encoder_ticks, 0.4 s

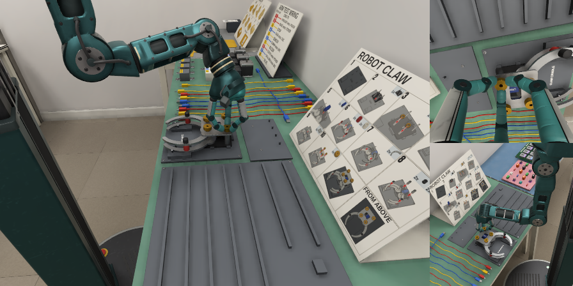R joints 4 -6 104 -36 -81 -115, 370 -85 69, 0 0 -100, -36 93 0, 18, tips 0 -18 151, 15 8 150, -14 8 151. Torso joints 811. Base. Camera 17 -581 446, 43 69 -58, 84 -54 -2
2097,1983,3233,1641,1130,741,18,0,-18,151,15,8,150,-14,8,151,811,0,0,2048

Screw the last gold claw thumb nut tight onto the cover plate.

2091,2090,3116,1600,802,1162,19,0,-19,151,16,9,151,-16,8,151,811,0,0,2048
